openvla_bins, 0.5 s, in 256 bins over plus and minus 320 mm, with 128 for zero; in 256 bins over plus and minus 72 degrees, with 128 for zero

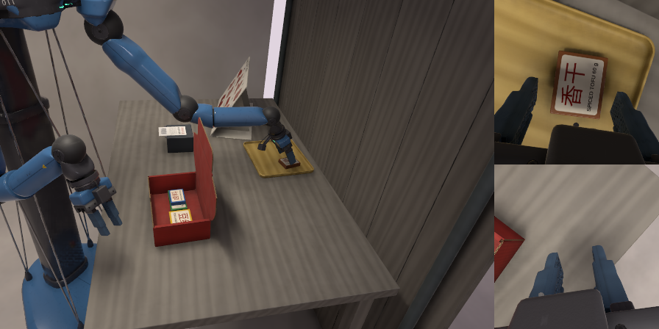R -360 162 946, 31 88 35, -46 46 -76, 34. L 166 -38 1509, 35 64 68, 43 53 -73, 80. Base. Camera 843, 8 -83 -56

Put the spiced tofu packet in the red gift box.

128 128 128 128 128 128 92 132 135 135 128 127 127 216 128 128 128
